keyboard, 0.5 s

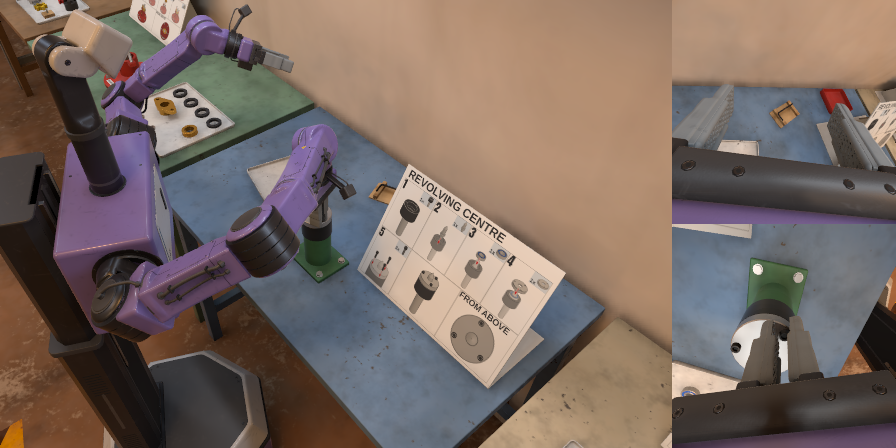R -50 904 914, 0 100 0, -49 0 -87, 14. L -137 731 1306, 92 39 5, 20 -35 -91, 94. Base. Camera 1883, -1 71 70, 100 1 0

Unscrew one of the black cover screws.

R> a3 f1 w2 e58
